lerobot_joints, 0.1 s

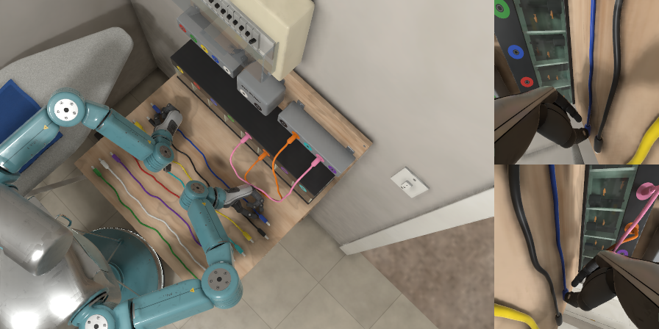R joints 108 33 -114 105 35 -101 60, 589 -292 25, 2 -79 -62, 100 -1 4, 6, tips 15 32 125, 15 62 125, 6 44 74. L joints 116 3 -125 87 56 -97 70, 599 148 24, 4 79 -61, -100 2 -4, 7, tips 15 -31 124, 16 -62 125, 7 -44 74. Torso joints 192. Base. Camera 419 -418 1486, 17 17 -97, 71 -71 0
{"right_j1.pos": 108.3, "right_j2.pos": 32.8, "right_j3.pos": -114.5, "right_j4.pos": 104.9, "right_j5.pos": 34.9, "right_j6.pos": -101.5, "right_j7.pos": 60.0, "right_grip.pos": 6, "right_thumb_x.pos": 15.4, "right_thumb_y.pos": 32.0, "right_thumb_z.pos": 124.5, "right_index_x.pos": 15.3, "right_index_y.pos": 61.7, "right_index_z.pos": 125.4, "right_middle_x.pos": 6.1, "right_middle_y.pos": 43.5, "right_middle_z.pos": 74.2, "left_j1.pos": 115.6, "left_j2.pos": 2.5, "left_j3.pos": -124.8, "left_j4.pos": 87.3, "left_j5.pos": 56.0, "left_j6.pos": -97.5, "left_j7.pos": 70.1, "left_grip.pos": 7, "left_thumb_x.pos": 15.1, "left_thumb_y.pos": -31.2, "left_thumb_z.pos": 124.0, "left_index_x.pos": 15.5, "left_index_y.pos": -61.9, "left_index_z.pos": 125.1, "left_middle_x.pos": 6.7, "left_middle_y.pos": -44.0, "left_middle_z.pos": 74.0, "t1.pos": 192.1, "forward.pos": 0.0, "left.pos": 0.0, "turn_left.pos": 0.0}

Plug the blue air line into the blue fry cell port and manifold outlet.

{"right_j1.pos": 107.0, "right_j2.pos": 33.3, "right_j3.pos": -115.2, "right_j4.pos": 104.8, "right_j5.pos": 33.3, "right_j6.pos": -100.5, "right_j7.pos": 60.6, "right_grip.pos": 0, "right_thumb_x.pos": 15.3, "right_thumb_y.pos": 36.5, "right_thumb_z.pos": 124.5, "right_index_x.pos": 16.3, "right_index_y.pos": 57.1, "right_index_z.pos": 125.3, "right_middle_x.pos": 6.0, "right_middle_y.pos": 43.4, "right_middle_z.pos": 74.2, "left_j1.pos": 113.9, "left_j2.pos": 3.4, "left_j3.pos": -124.8, "left_j4.pos": 87.7, "left_j5.pos": 53.7, "left_j6.pos": -97.2, "left_j7.pos": 70.9, "left_grip.pos": 1, "left_thumb_x.pos": 15.1, "left_thumb_y.pos": -35.0, "left_thumb_z.pos": 124.0, "left_index_x.pos": 15.5, "left_index_y.pos": -58.1, "left_index_z.pos": 125.1, "left_middle_x.pos": 6.6, "left_middle_y.pos": -43.9, "left_middle_z.pos": 74.1, "t1.pos": 191.4, "forward.pos": -0.1, "left.pos": 0.0, "turn_left.pos": 0.0}
